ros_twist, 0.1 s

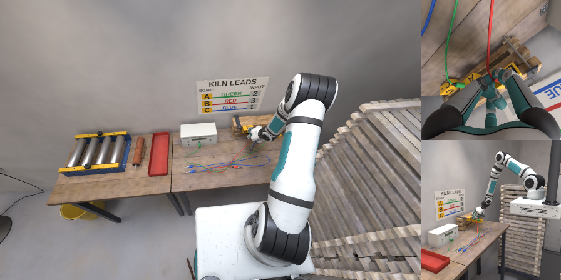R 647 -156 126, 57 8 -82, 82 -5 57, 33, tips 0 28 100, 9 2 147, 13 18 147, -13 18 147, -9 3 147. Base. Camera 16 178 975, 59 -6 -81, -10 -100 0

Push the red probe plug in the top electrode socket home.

twist: {linear: {x: 0.000, y: 0.000, z: 0.000}, angular: {x: 0.00, y: 0.00, z: 0.00}}
gripper: {position: 0.032}
thumb: {thumb_x: 0.000, thumb_y: 0.000, thumb_z: 0.000}
index: {index_x: 0.034, index_y: -0.072, index_z: 0.025}
middle: {middle_x: 0.000, middle_y: 0.000, middle_z: 0.000}
ring: {ring_x: -0.002, ring_y: 0.002, ring_z: -0.009}
little: {little_x: -0.036, little_y: -0.081, little_z: 0.024}
cmd_vel: {linear: {x: 0.000, y: 0.000}, angular: {z: 0.00}}
